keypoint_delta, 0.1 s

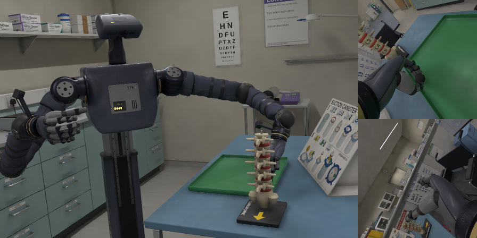R -276 139 959, 98 -17 1, 3 9 -100, 96, tips 15 -12 123, 21 106 124, 4 106 125, -13 107 122, -28 104 102. L 289 455 1268, 0 100 0, 69 0 72, 24, tips 15 -25 124, 24 -64 125, 6 -64 125, -10 -40 59, -21 -39 54. Camera 492, -1 17 99, 100 7 0

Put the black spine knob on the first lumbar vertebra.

R500500500 L505466491476500501500500520t501492499i499504499m500503499r500499498l500499499
